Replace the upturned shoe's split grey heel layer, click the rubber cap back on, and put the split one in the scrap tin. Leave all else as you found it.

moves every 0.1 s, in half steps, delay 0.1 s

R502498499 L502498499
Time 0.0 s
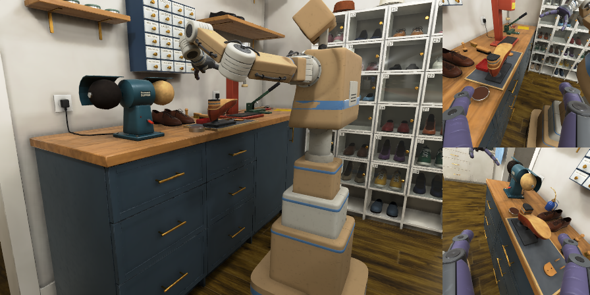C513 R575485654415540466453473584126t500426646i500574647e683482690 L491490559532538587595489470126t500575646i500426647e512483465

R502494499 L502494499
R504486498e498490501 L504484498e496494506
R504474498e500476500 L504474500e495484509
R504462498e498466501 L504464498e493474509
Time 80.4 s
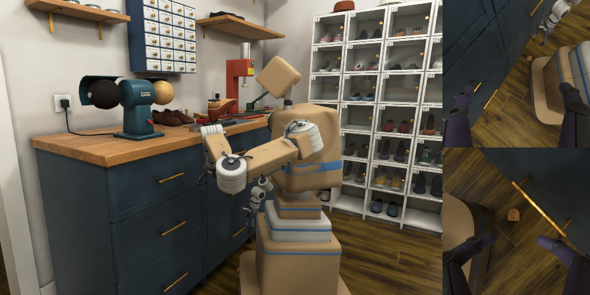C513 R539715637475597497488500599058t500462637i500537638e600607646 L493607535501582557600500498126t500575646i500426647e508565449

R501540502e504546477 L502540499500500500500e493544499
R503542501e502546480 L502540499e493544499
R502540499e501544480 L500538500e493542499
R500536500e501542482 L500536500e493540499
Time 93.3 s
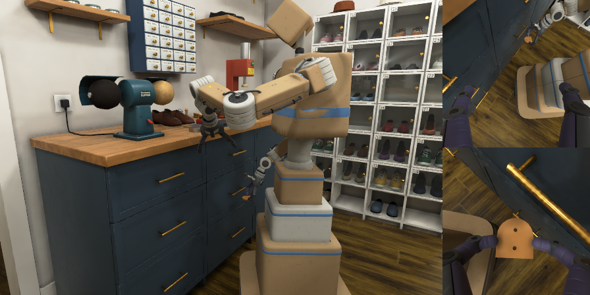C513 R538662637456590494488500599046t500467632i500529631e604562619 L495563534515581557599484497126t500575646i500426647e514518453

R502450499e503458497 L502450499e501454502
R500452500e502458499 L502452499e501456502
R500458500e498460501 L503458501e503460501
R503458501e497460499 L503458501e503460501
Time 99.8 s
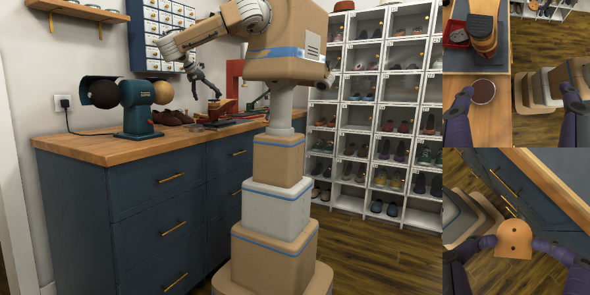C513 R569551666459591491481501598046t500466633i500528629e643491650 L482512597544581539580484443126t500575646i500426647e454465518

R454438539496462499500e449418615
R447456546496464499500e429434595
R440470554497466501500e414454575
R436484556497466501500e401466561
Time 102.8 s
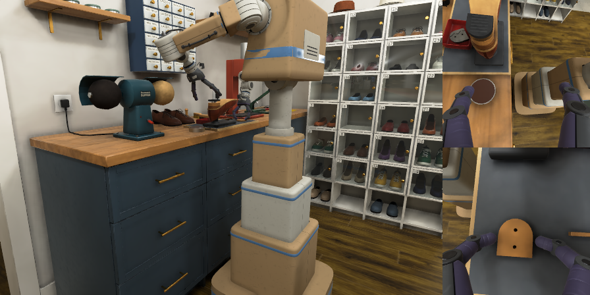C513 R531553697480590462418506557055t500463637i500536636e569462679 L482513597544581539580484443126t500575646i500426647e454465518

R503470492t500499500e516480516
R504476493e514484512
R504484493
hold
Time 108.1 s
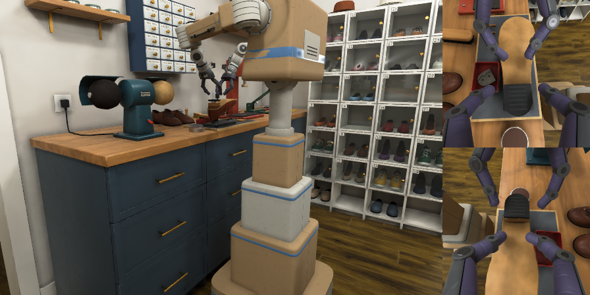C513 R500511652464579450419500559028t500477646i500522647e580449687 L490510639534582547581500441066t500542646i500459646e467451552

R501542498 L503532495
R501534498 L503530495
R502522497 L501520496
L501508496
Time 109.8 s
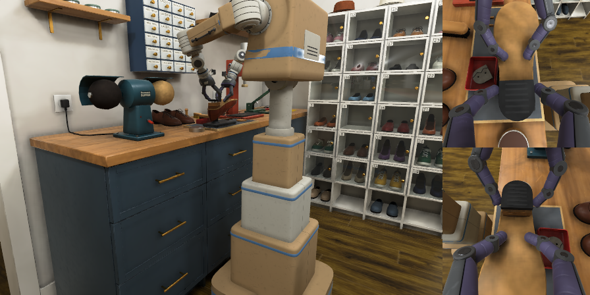C513 R500520652464578450419500558026t500478646i500521646e579454686 L490518638533582547581500442052t500535646i500467647e468455552

Lt500482495i500525493
Lt500470490i500539484
Lt500468488i500543481
Rt500498501i500503501 Lt500468488i500543480
L501494496i500543481
Ri500503501 L501488496
L501482496
L501478496
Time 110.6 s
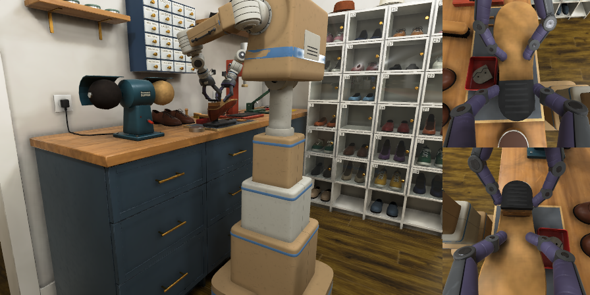C513 R500520652464578450419500558027t500478646i500522647e579454686 L490518638533582546581500442047t500532645i500469646e468455552

Rt500497501i500503501 L499474494
L501482496
L502482497
L502480497
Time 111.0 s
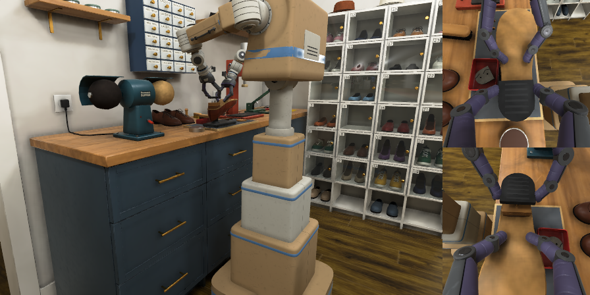C513 R500520652464578450419500558028t500478646i500522647e579454686 L490514638533582547581500442047t500532645i500468646e468453552

L501482496
hold
hold
hold
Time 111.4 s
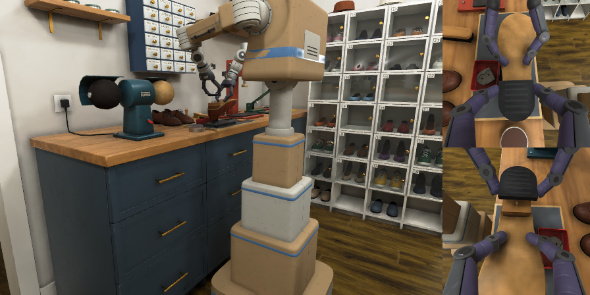C513 R500520652464578450419500558028t500478646i500522647e579454686 L490511638533582547581500442047t500532645i500468646e467452552

R502496497t500484501i500516500 L494496487
R502486494t500472500i500527499 L486494474
R492476483503500499500t500472499i500528498 L475490459
R482470469t500490499i500511499 L464488442
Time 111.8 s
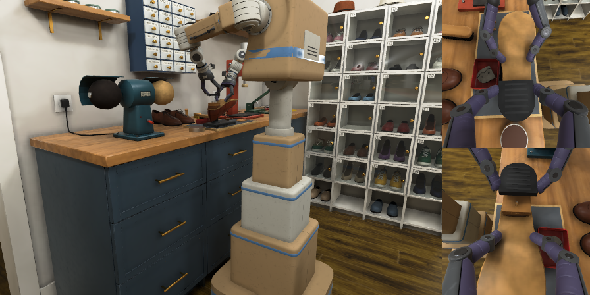C513 R500519652464579450419500559053t500464647i500534647e579453686 L488511636533582547581500442047t500532645i500468646e465452549

R474476456504500498500t500503499i500499500 L456486429
R469488450505500496500t500507500i500494501 L452486427
R469496450t500505500 L456488432
R472496455504500498500 L462490441
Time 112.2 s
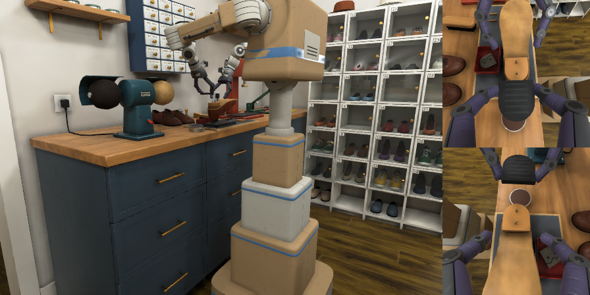C513 R494515644465581452419500558072t500456646i500544646e573452684 L479509623533582547582501442047t500532645i500468646e457453537

R480496465 L472490455e482488466
R488496478 L482492469e488486478
R495498489 L494494484e494490494
hold
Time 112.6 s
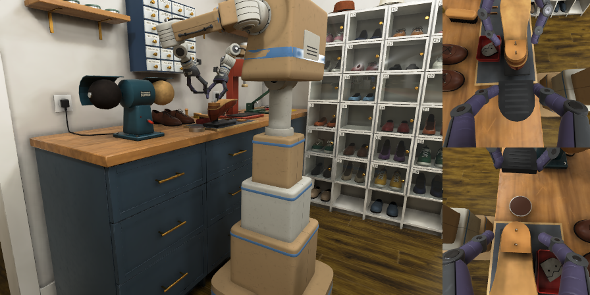C513 R489515637466582453419500558068t500458646i500542647e566452681 L472507613533582547581500442047t500532645i500468646e453452527

hold
hold
hold
hold
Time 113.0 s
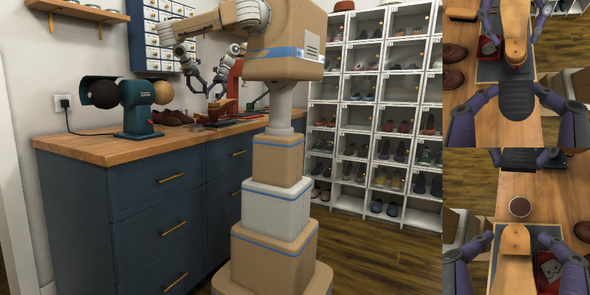C513 R489515637466582453419500558068t500458646i500542647e566452680 L472507613533582546581500442047t500532645i500468646e453452527

R504498498 L503498499
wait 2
R503496499
hold
R501498498
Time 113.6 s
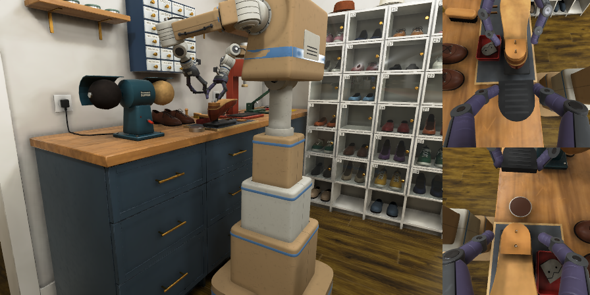C513 R489515637466582453419500558068t500458646i500542647e566452681 L472507613533582547581500442047t500532645i500468646e453452527

R501504498501500498500
R503512499
R503522499
R501526498
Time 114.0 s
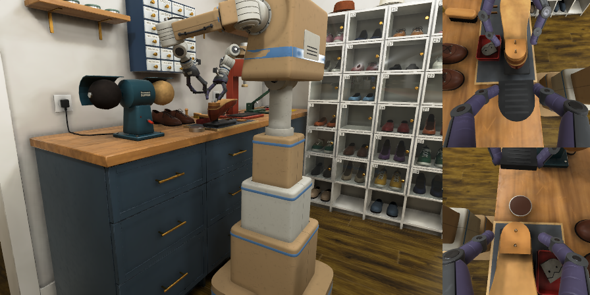C513 R489517637467582454419500558068t500458646i500542647e566453680 L472507613533582547581500442047t500532645i500468646e453452527

R501524498 Lt500469489i500544480
R503516499
R504506498
hold
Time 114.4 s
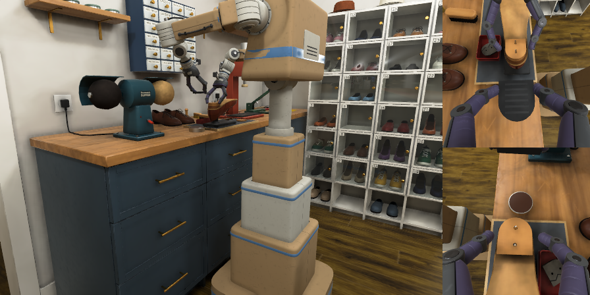C513 R489522638467582454419500558068t500458646i500542647e565456679 L472507613533582547581500442047t500532645i500468646e453452527

R502498497
hold
Rt500504500i500495500
hold
Rt500505500i500495500
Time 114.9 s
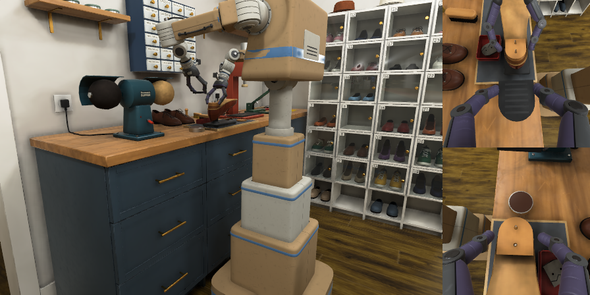C513 R489523637467582454419500558064t500460646i500540647e565456679 L472507613533582547581500442047t500532645i500468646e453452527

Rt500505500i500495500
Rt500505500i500495500
Rt500505500i500495500
Rt500505500i500495500
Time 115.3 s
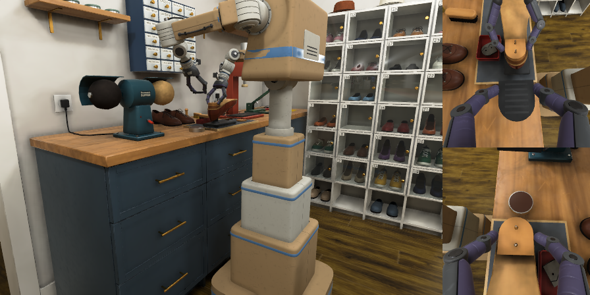C513 R489523637467582454419500558053t500465646i500535647e565456679 L472507613533582547581500442047t500532645i500468646e453452527

Rt500501500i500499500
Rt500508498i500487497
Rt500517496i500475493
R501496498t500523493i500466488
R501486498i500468489
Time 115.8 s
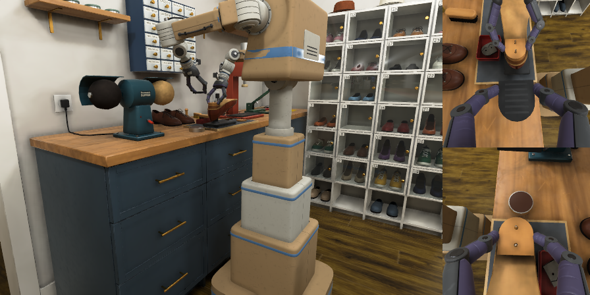C513 R489523637467582454419500558048t500467646i500532646e565456679 L472507613533582547581500442047t500532645i500468646e453452527

R502478497t500524493i500467489
R502472497
R503468499
R511464509e504474508
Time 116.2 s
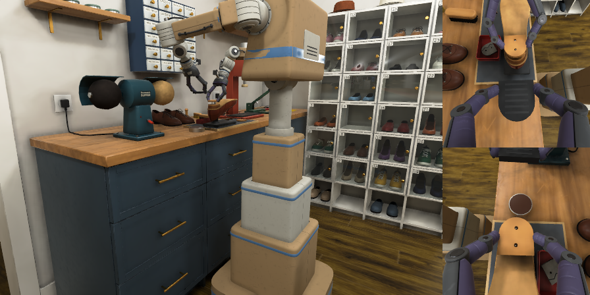C513 R489517637467582454419500559047t500468646i500532646e566453680 L472507613533582547581500442047t500532645i500468646e453452527

R519466522
R533478541
R546490557
R550496565
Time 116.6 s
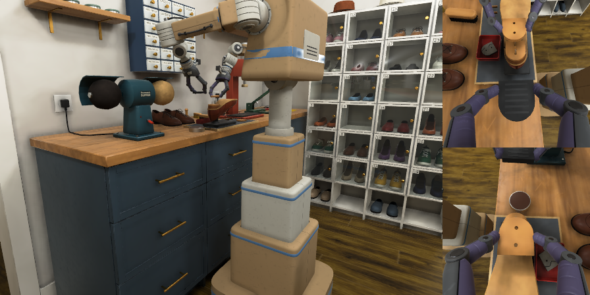C513 R494513644467582454419500559047t500468646i500532646e570450683 L472507613533582547581500442047t500532645i500468646e453452527

R553496569
R552496566
R550498562
R540502551
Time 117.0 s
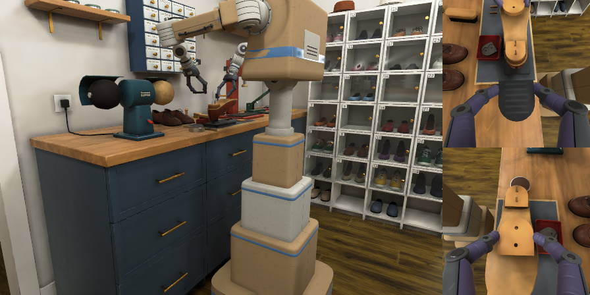C513 R506513661466582454419500559047t500468646i500532646e584448688 L472507613533582547581500442047t500532645i500468646e453452527

R530506537
R517508518
R507510504
R502506497
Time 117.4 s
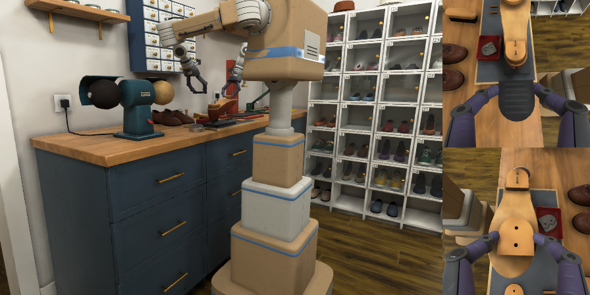C513 R510515667467582453419500559047t500468646i500532646e587448689 L472507613533582546581500442047t500532645i500468646e453452527

hold
R501498496
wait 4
R501496496
hold
R501496496
hold
hold
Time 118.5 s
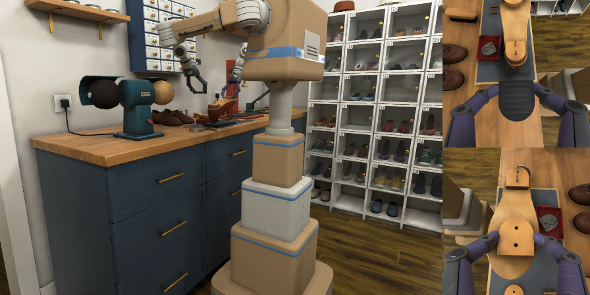C513 R510516667467582454419500558047t500468646i500532646e586449689 L472507613533582547581500442047t500532645i500468646e453452527

Rt500516496i500471492
Rt500506502i500486500
Rt500483505i500509504
Rt500466502i500532502
Rt500463498i500539499
hold
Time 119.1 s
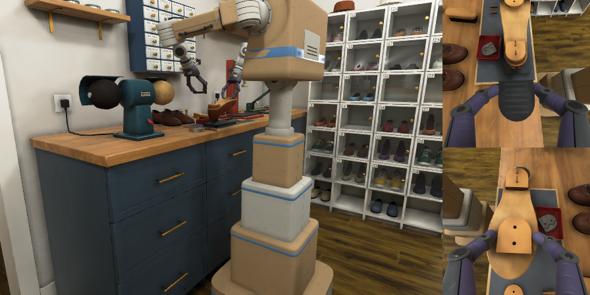C513 R510515667467582454419500558069t500453651i500539650e586448689 L472507613533582547581500442047t500532645i500468646e453452527

Rt500488497i500519496
Rt500496499
Rt500498499
Rt500499499
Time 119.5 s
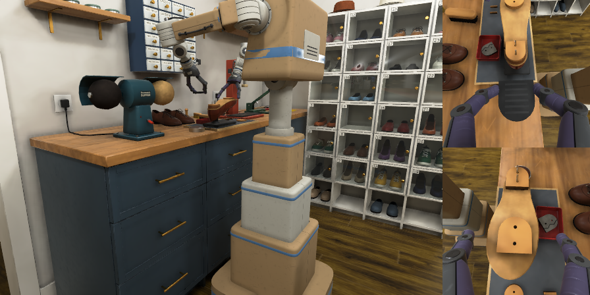C513 R510516667467582454419500558126t500426647i500573647e586449689 L472507613533582547581500442047t500532645i500468646e453452527

R502492497t500509500i500491500
R502480497t500513500i500488500
R508476506t500512500i500489500
R523488527t500508499i500490499e507484504
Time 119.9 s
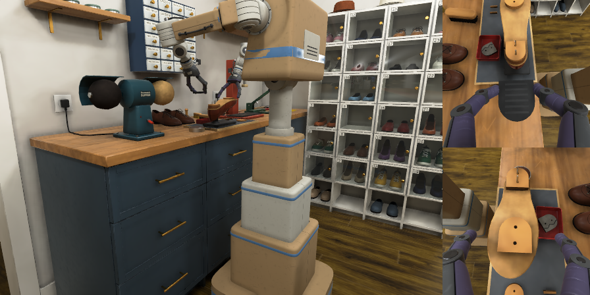C513 R510514667467582454419500559116t500433647i500566647e587448689 L472507613533582546581500442047t500532645i500468646e453452527

R537508549t500506500i500489500e516490501
R547532563t500505500i500489500e512502503
R549552567t500505500i500488500e507512497
R548564566t500507500i500489497e493518496
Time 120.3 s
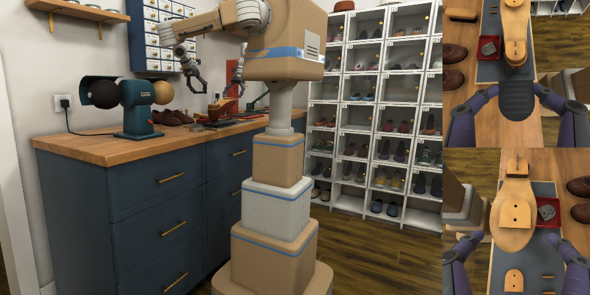C513 R519518679467582453419500558092t500444646i500552647e591447690 L472507613533582547581500442047t500532645i500468646e453452527

R543568558t500507500i500489493
R542574552t500508500i500495496
R537578549t500508498i500495493 L501498496
R530572537t500508495i500497496
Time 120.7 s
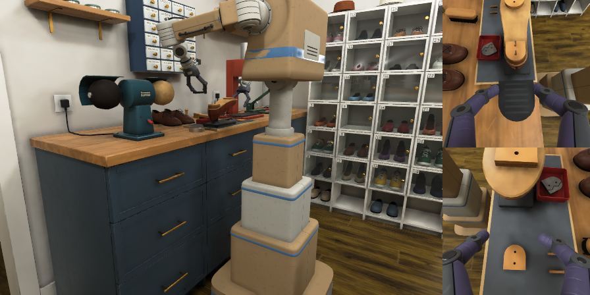C513 R528534692467582453419501558071t500452646i500540642e586453688 L472507613533582547581500442047t500532645i500468646e453452527

R521564526t500508492
R509544511t500503500i500494498
R504524501t500498502i500500499
R503510495t500502497
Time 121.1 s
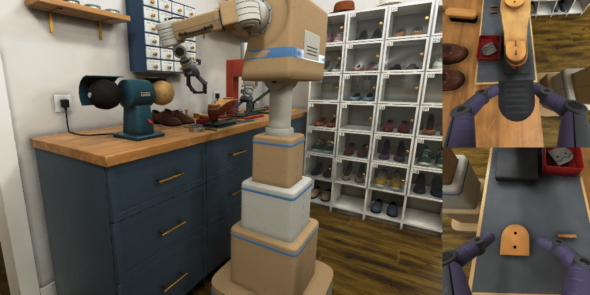C513 R531547698467582453419500558058t500460642i500535637e578460684 L472507613533582546581500442047t500532645i500468646e453452527

R503500495502502501500t500506498i500494499
Rt500501498i500501501
Rt500500498
R502498494t500498498i500504501
